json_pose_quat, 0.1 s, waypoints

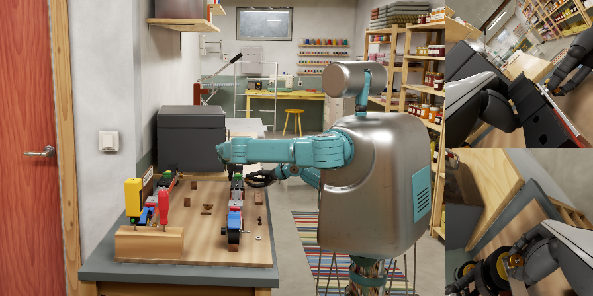R 604 -133 945, 82 58 1, 35 -48 -80, 16, tips 7 27 123, 25 56 126, 2 59 125. L 661 -83 951, 20 -27 -94, -54 77 -33, 6, tips 14 -33 124, 16 -62 125, 7 -46 62. Base. Camera -526 1469 1495, 61 -76 -21, -78 -63 1
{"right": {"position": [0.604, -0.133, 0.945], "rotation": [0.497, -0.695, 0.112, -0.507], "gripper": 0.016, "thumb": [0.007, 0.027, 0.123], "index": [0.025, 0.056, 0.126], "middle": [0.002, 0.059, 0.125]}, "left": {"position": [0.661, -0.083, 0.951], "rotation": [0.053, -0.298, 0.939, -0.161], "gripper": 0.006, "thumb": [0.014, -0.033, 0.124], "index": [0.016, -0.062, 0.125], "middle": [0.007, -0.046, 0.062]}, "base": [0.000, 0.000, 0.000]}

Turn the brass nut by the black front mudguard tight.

{"right": {"position": [0.602, -0.132, 0.942], "rotation": [0.533, -0.688, 0.164, -0.466], "gripper": 0.001, "thumb": [0.021, 0.060, 0.111], "index": [0.020, 0.039, 0.118], "middle": [0.005, 0.042, 0.117]}, "left": {"position": [0.662, -0.083, 0.950], "rotation": [0.053, -0.303, 0.937, -0.165], "gripper": 0.000, "thumb": [0.021, -0.067, 0.108], "index": [0.022, -0.029, 0.108], "middle": [0.007, -0.045, 0.062]}}
